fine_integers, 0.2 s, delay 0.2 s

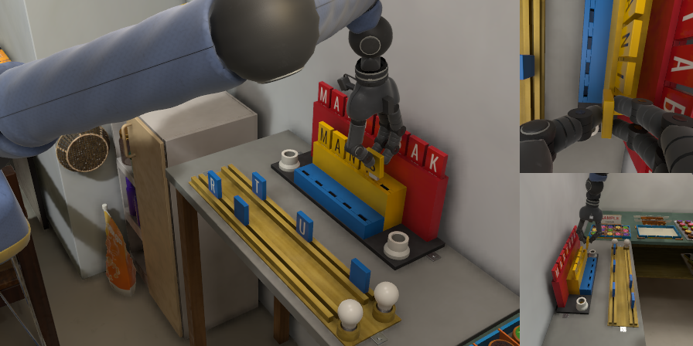R 701 -600 186, 16 -4 -99, 97 -20 16, 7, tips 0 -14 176, 15 15 178, -15 15 178. Camera -242 -1166 841, 61 57 -54, 68 -73 0
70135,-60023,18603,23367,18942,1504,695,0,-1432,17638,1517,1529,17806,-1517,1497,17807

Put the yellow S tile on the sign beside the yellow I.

71951,-61494,16936,23806,18130,1585,0,0,-569,17269,1517,888,17533,-1517,719,17525
